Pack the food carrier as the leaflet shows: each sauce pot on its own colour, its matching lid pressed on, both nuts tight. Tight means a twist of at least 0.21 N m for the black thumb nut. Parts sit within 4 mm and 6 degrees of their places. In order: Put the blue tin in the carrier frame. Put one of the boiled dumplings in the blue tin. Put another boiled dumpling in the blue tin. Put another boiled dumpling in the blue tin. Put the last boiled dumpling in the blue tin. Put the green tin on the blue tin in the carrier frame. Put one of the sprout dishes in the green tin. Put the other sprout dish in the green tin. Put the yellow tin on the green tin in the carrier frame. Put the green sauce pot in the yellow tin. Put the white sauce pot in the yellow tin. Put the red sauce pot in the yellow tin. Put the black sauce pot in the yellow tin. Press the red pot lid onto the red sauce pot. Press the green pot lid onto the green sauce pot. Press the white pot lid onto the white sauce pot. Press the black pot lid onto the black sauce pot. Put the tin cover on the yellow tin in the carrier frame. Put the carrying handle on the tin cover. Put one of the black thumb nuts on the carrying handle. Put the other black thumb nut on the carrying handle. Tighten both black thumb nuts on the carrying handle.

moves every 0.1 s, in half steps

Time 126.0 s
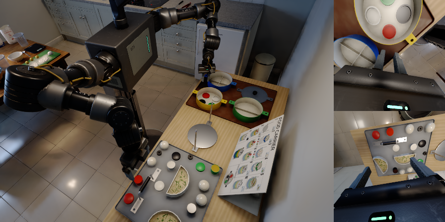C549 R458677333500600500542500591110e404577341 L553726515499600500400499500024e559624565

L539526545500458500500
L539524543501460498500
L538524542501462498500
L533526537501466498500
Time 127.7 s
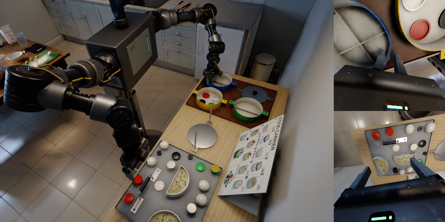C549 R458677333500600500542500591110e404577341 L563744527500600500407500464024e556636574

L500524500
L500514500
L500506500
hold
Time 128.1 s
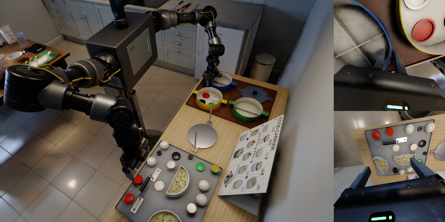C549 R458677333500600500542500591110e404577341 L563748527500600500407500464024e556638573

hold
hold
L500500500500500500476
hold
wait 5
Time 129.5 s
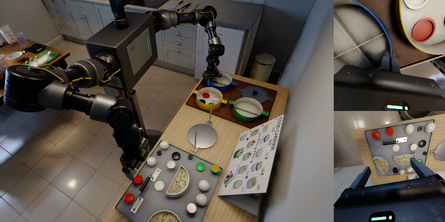C549 R458677333500600500542500591110e404577341 L563747527499600500407499464003e556638573

L501458498e502466509
L501432498
L495410488501506498500
L488400469501516498500
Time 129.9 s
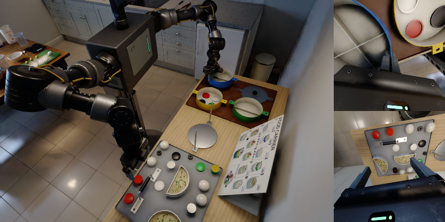C549 R458677333500600500542500591110e404578341 L563734526500600500406500466003e556630575

L480408446501526498500
L473424428500534500500
L469436420500540500500
L469442416500542500500e519454420
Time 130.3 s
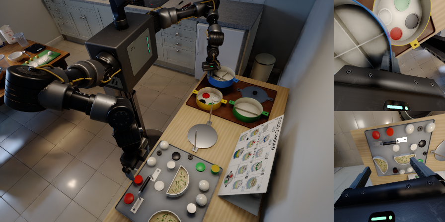C549 R458677333500600500542500591110e404578341 L557719512499600499401499489003e558621567

L468442418501542498500
L466442417501540498500
L466442419501540498500
L466442417500540500500
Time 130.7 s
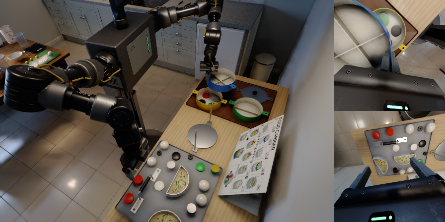C549 R458677333500600500542500591110e404577341 L551708496500600500402500518003e561612551

L468442418500540500500
L468446418498540499500
L470452418499540498500
L468458418499540498500e485462416
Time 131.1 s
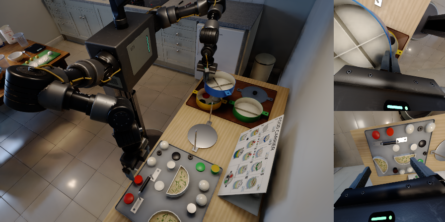C549 R458677333500600500542500591110e404577341 L544698479499600500410499544003e560605535

L466464417499540498500e481466415
L467470420498540499500e480474421
L468478418500540500500e478482418
L468484418498540499500e476486420
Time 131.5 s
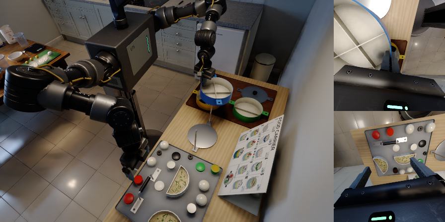C549 R458677333500600500542500591110e404577341 L538693463499600501426499567003e556599518

L468490418499540498500
L467494420499540498500
L467498420498538499500
L467498420498538499500
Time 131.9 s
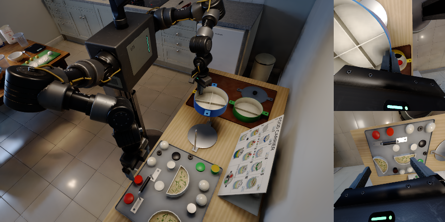C549 R458677333500600500542500591110e404577341 L532692449499600501444499583003e550598502

L471500429498534499500
L478506446499526498500
L487512467498516499500
L494514484498508499500
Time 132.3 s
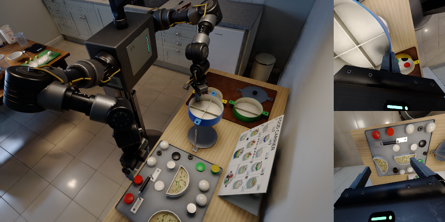C549 R458677333500600500542500591110e404577341 L527694437499600501462499593003e544599490

L499510496
hold
L499500502496500499500
L500498500
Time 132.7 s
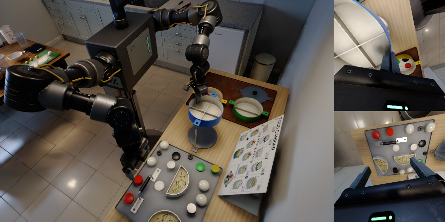C549 R458677333500600500542500591110e404577341 L527695436500600500463500593003e544601490

hold
L500500500
L499510502
L499524502
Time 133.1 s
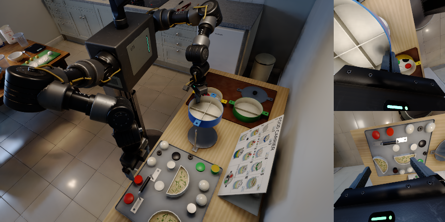C549 R458677333500600500542500591110e404577341 L527696436500600500463500593003e545601490

L500544500
L501560498
L502560501499500498500
L502550501
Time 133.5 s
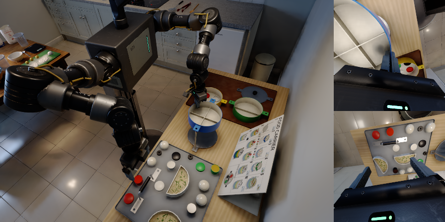C549 R458677333500600500542500591110e404577341 L527706436500600500463499593003e545609488

L500538500
L498534501
L499526502498500499500
L500518500
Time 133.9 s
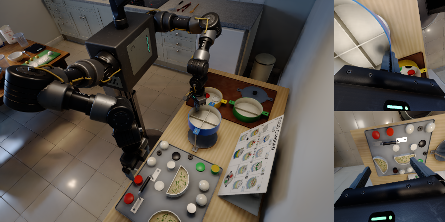C549 R458677333500600500542500591110e404577341 L527714437500600500463500593003e546614486

hold
hold
L500498500
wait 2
L500506500
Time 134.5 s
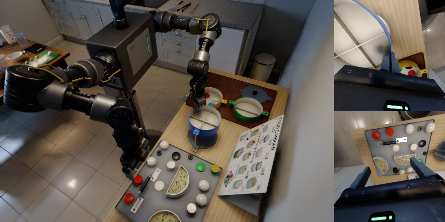C549 R458677333500600500542500591110e404577341 L527715436500600500463500593003e546615486

L500520500
L500542500
L500562500
L499578502
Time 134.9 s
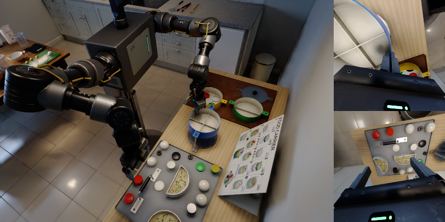C549 R458677333500600500542500591110e404577341 L528723436500600500463500593003e545621485

L499584502
L499582502
L500574500
L500560500
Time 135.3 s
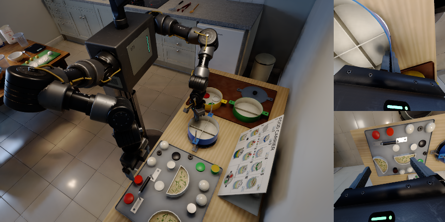C549 R458677333500600500542500591110e404577341 L527739436500600500463500593003e544634483

L500544500e496548501
L500528500e499536504
L500516500e499522502
L502506501e500508500
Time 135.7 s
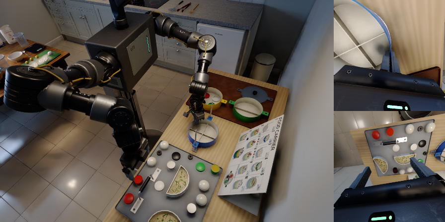C549 R458677333500600500542500591110e404577341 L528746436500600500462500593003e543641483

hold
hold
hold
hold
R498498501
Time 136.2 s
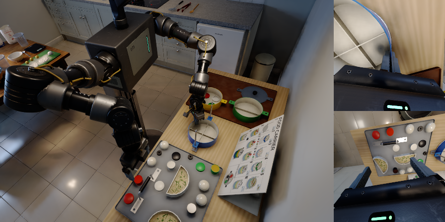C549 R458677333500600500542500591110e404577341 L528746436501600500463500593003e543641483

R494498498500502500500
R488498497501502498500
R485500495501504498500
R480500496501504496500
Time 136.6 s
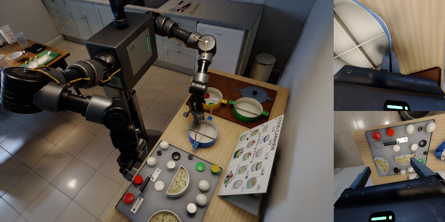C549 R456677332501600500544499590110e401578341 L528746436501600500463500593003e543641483

R476500495501506496500e468506501
R474502496504506495500e462508503
R471504498504506495500
R470506502504506495500
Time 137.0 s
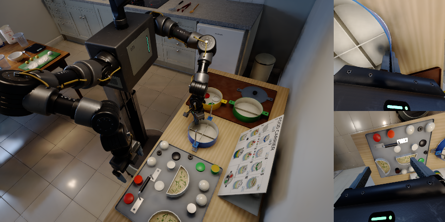C549 R451677331505600502548496588110e393580341 L528746436500600500463500593003e543641484

R468508503506506495500
R469514507506506493500
R472518510509506492500
R475522515509506492500
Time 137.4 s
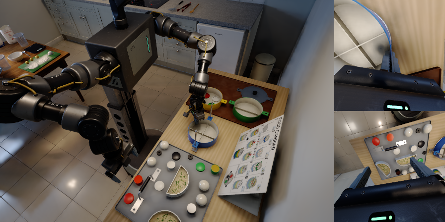C549 R445680333510599507551489585110e383586341 L528746436501600500463500593003e543641484

R477526520511504493500e455546497
R484530527511502491500e456556495
R492532533513500491500e461562493
R499534537513496491500e469564491
